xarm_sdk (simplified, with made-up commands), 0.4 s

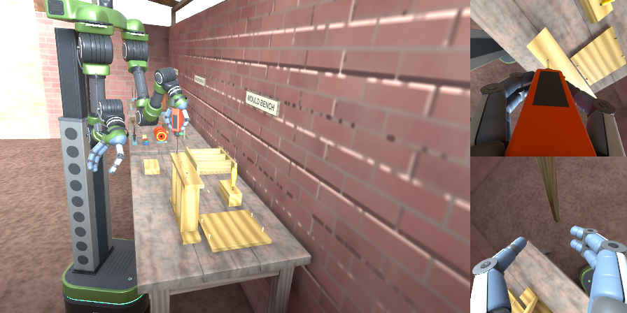R 262 -589 359, -14 -59 -80, -92 37 -11, 70, tips 0 -44 146, 12 42 147, -12 43 147. L 411 -156 416, 1 -2 -100, 92 -39 2, 35, tips 0 26 144, 12 -27 145, -12 -27 146. Base. Camera 723 -1503 745, -2 95 -31, 100 5 8
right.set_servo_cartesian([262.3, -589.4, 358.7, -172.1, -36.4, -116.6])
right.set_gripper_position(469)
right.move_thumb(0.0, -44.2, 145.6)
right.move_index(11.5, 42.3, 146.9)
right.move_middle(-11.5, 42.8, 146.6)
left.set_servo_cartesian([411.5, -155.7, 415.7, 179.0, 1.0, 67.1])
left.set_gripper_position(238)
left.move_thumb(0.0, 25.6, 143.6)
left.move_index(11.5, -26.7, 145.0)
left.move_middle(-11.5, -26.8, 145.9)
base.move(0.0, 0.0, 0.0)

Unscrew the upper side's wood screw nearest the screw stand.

right.set_servo_cartesian([263.0, -589.6, 358.1, -172.0, -36.4, -116.6])
right.set_gripper_position(470)
right.move_thumb(0.0, -43.9, 145.6)
right.move_index(11.5, 42.6, 147.0)
right.move_middle(-11.5, 42.6, 146.5)
left.set_servo_cartesian([411.3, -154.8, 411.5, 179.6, 0.8, 67.3])
left.set_gripper_position(138)
left.move_thumb(0.0, -6.3, 128.7)
left.move_index(11.5, -0.9, 136.7)
left.move_middle(-11.5, 0.6, 136.8)
